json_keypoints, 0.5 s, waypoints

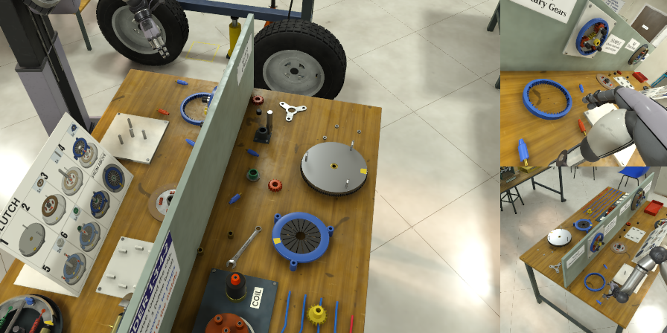R 465 -198 178, 34 -4 -94, 25 -96 12, 81, tips 13 -11 103, 20 89 104, 5 90 105, -9 34 55. Base. Camera 776 -1625 1244, 0 63 -78, 100 -1 0
{"arm": {"points": [424.6, -193.6, 291.1, 452.7, -149.6, 171.9, 477.4, -246.3, 184.4], "thumb": [12.6, -10.6, 103.2], "index": [19.8, 88.9, 104.3], "middle": [5.2, 89.6, 105.3], "ring": [-8.5, 33.9, 55.3]}, "base": [0.0, 0.0, 0.000]}

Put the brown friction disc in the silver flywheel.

{"arm": {"points": [424.3, -194.8, 291.0, 452.4, -150.6, 171.9, 477.2, -247.3, 184.3], "thumb": [12.5, -10.3, 103.3], "index": [19.9, 89.0, 104.3], "middle": [4.8, 89.6, 105.3], "ring": [-8.6, 33.9, 55.1]}, "base": [-27.5, -152.1, 0.132]}
